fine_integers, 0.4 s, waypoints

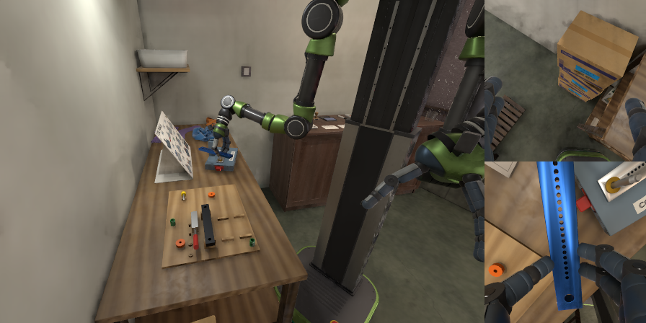R 264 -566 152, -1 -2 -100, -97 -22 1, 23, tips 0 -20 144, 12 20 146, -12 20 146. L 502 240 382, 64 0 -77, 0 -100 0, 126, tips 0 75 145, 12 -74 147, -12 -74 147. Base. Camera 890 239 618, -62 -64 -45, -73 69 2
26420,-56570,15188,24395,-19420,163,2341,0,-2020,14394,1151,2035,14643,-1152,2028,14590,50165,23961,38195,-29531,-13,-10626,12610,0,7517,14543,1152,-7407,14654,-1151,-7407,14654,0,0,0

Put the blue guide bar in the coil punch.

21556,-62632,17173,18444,-24856,319,878,0,820,13049,1151,-565,13543,-1151,-348,13626,50168,23981,38187,-29531,-15,-10631,12610,0,7520,14542,1152,-7410,14652,-1151,-7410,14652,7,-6,2
